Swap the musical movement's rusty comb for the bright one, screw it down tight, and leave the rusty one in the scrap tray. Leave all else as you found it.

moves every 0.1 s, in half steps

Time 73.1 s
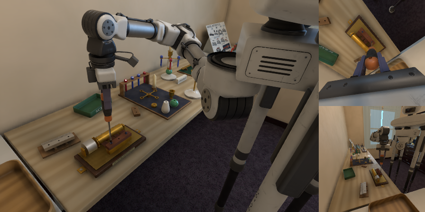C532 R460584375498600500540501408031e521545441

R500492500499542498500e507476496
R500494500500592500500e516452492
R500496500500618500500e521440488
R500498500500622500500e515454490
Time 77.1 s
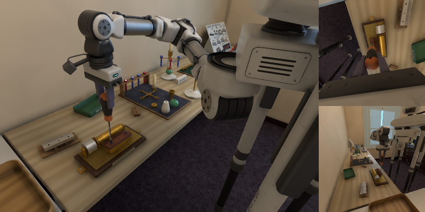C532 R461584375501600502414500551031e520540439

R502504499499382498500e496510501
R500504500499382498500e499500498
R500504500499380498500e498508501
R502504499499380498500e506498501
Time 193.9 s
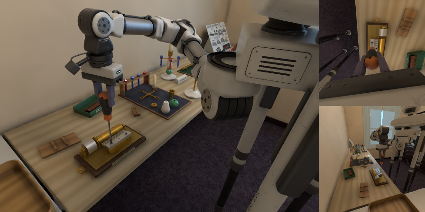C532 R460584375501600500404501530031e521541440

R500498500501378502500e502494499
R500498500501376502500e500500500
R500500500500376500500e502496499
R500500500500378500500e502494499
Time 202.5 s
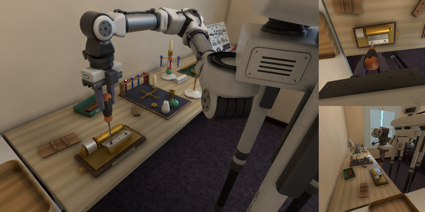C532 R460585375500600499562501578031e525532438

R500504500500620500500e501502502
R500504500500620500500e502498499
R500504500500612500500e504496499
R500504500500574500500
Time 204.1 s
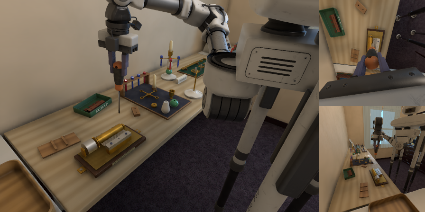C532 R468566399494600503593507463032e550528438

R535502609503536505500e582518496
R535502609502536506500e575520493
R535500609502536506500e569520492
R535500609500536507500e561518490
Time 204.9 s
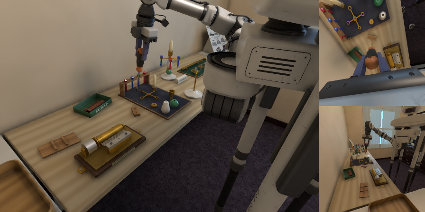C532 R482567443487599508561515422032e576536435

R534502608500534507500e527516494
R534502608498534508500e518510495
R534502608499536510500e517512496
R534500608499536510500e509510499
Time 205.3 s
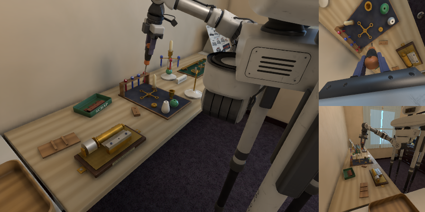C532 R489567466483598511539517410032e581539434

R534500608499536510500e499508503
R532500609498534508500e495506503
R534502608497534509500e490508507
R534502608498534511500e485508510
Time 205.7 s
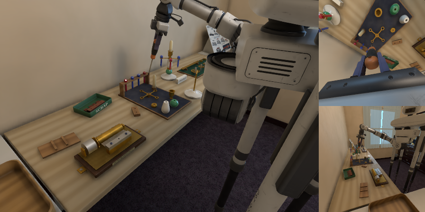C532 R496568488480597513515516402032e580540434

R534502608498536511500e479508512
R532502609498534511500e470506516
R531504607496534512500e464504515
R531514604496536512500
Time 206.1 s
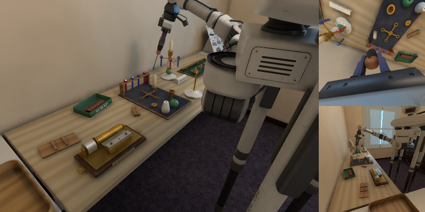C532 R504569510476596516489514402032e574542437

R529530596496538512500
R523562574496536512500
R517592551496534512500
R516608538493534512500e514556503
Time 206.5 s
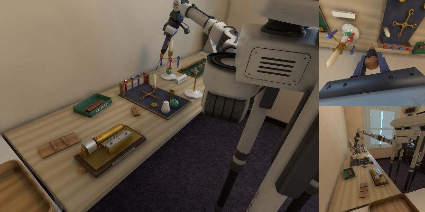C532 R509580526472594520463508407032e570549440

R514604532493532512500
R511586527495526511500
R508568519497518507500
R504548509498510504500
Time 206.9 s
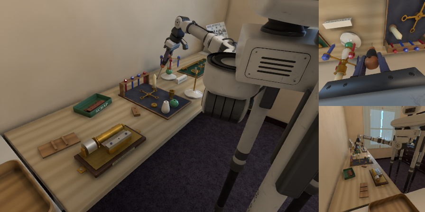C532 R511599532469593521446501416032e571559441

R502534503
R500516500
hold
R500506500
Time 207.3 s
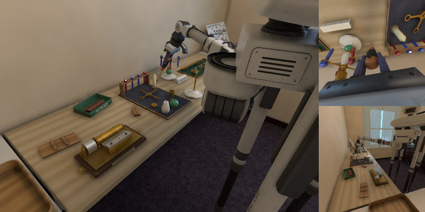C532 R512603532468592522444501417031e572562441

hold
R499506498499500498507
hold
R501506497
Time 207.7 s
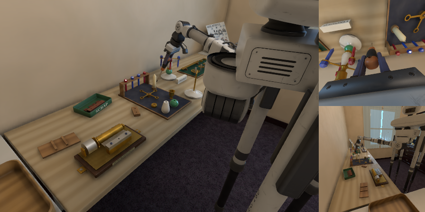C532 R512603532468592522444501417032e572562441

R510510493498500497500
R522518486497500495500e517496496
R533526478494500492500
R543530471493498490500
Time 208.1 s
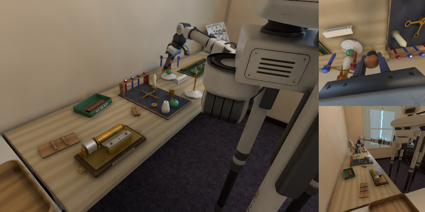C532 R516606530471594520444501417032e576562439

R547538466492498491500
R548546468492500491500
R543552471492500488500
R540554473492500488500
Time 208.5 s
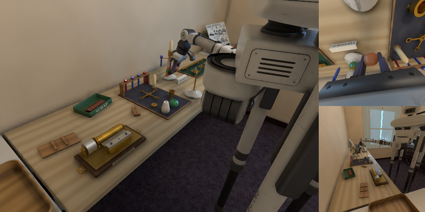C532 R525615523478596515445500417032e583566436

R537560475492500488500e518512491
R534562479493500490500
R528564481493500490500
R523566484493500490500
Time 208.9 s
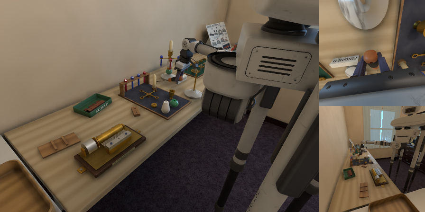C532 R532628519484598510445500417032e586570434

R517560489494500492500
R512552492
R508538494
R505526497
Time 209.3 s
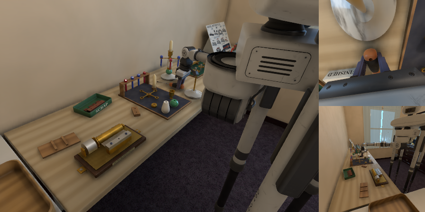C532 R535638517488599508445500417032e586575434

R502512499499500498500
hold
hold
R500502500500500500514
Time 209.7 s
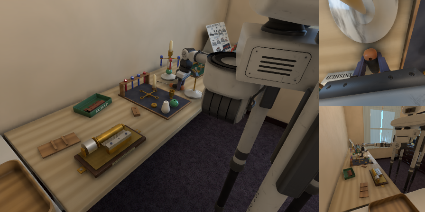C532 R535640516488599507445500417032e586576434

hold
hold
hold
hold
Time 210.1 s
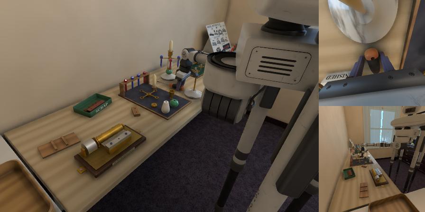C532 R535640516489599507445500417045e586576434

hold
hold
Re498524497
Re493552493
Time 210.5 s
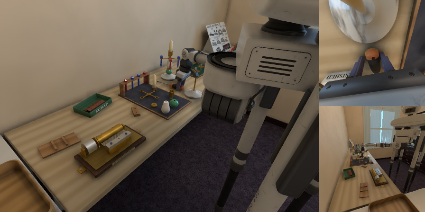C532 R535640517489599508445500417046e586577434

Re484570491
Re479570490
R499504498e473568492
R497504499e468562492
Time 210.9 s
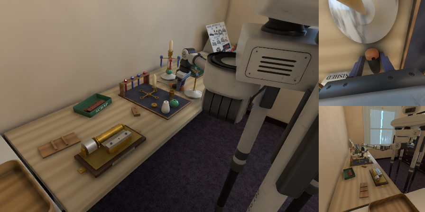C532 R535640517489599508444500417046e582591432

Re464558493
Re459556493
Re457552493
Re454548492
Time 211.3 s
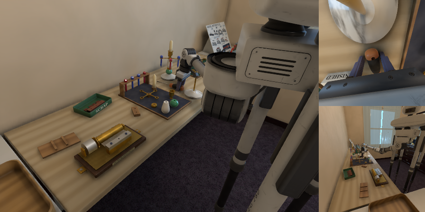C532 R535640517489599508444500417046e574602431

R497504499e452542493
Re451538495
Re449534496
Re446530495
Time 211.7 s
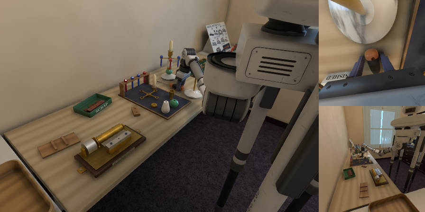C532 R536639517489599508444500417046e564610429

R496506501e446526495
R496506501501498502500e447522497
Re447518497
R494506502e446514498
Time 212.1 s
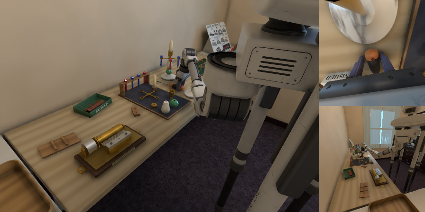C532 R536639517489599508445500417046e554614429

Re446510498
Re446508498
Re446504498
Re446502498
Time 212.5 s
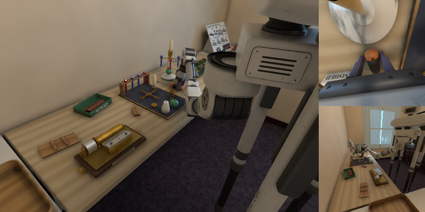C532 R536639517489599508444500417046e543615428

Re447498500
R491506501e445494501
Re445492501
R491494501e459488503
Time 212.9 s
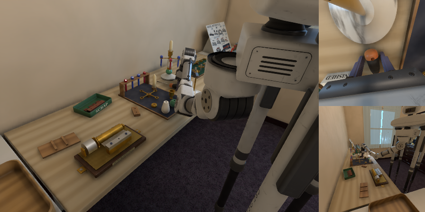C532 R536639516489599508444500417046e532614428

R492472503e477482508
R496444505e460466512
R498424501506500501500e429448516
R497420495507498500500e415442509
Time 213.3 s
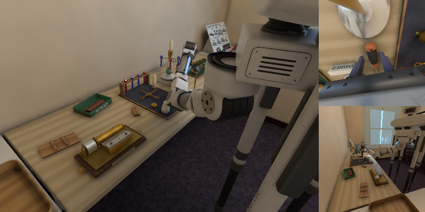C532 R535628516488599510444501417046e523608431

R499416484519500497500e421470490
R503412472532502493500e433504472
R503412462542504491500e436524459
R503418462546502493500e434520452
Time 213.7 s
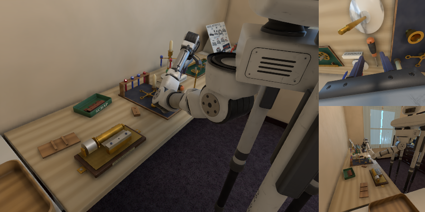C532 R536611510493594532444523421046e508607426

R503426462543502493500e432510452
R504432466539502493500e435500457
R502448474530502494500e454502468
R501464483521502496500
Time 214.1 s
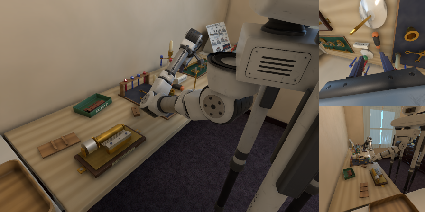C532 R537599503497583555444544430046e496608417

R502482492511502498500
hold
hold
hold
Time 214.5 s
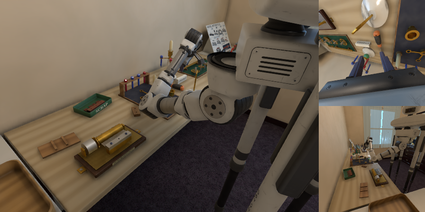C532 R537598503497582557444546431046e495609416

hold
hold
hold
hold
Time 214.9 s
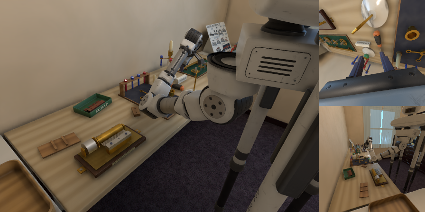C532 R537598503498582557444546431046e495609416

hold
hold
hold
hold
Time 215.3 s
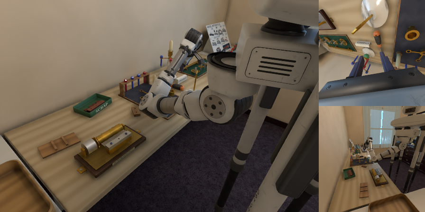C532 R537598503498582557444546431046e495609416

done
